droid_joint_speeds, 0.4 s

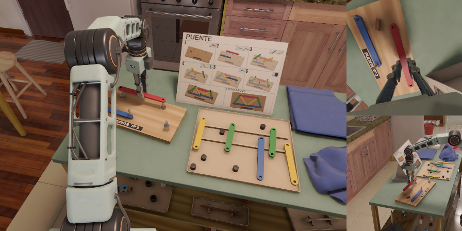R joints -3 46 -10 68 8 66 -74, 646 -22 85, 1 0 -100, 93 -38 0, 20. Torso joints 272. Base. Camera -128 -148 748, 69 0 -72, 0 -100 0

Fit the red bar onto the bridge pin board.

[-0.05, 0.07, -0.08, 0.05, 0.08, -0.11, -0.05, 1.00, -0.003, 0.000, 0.000, 0.000]
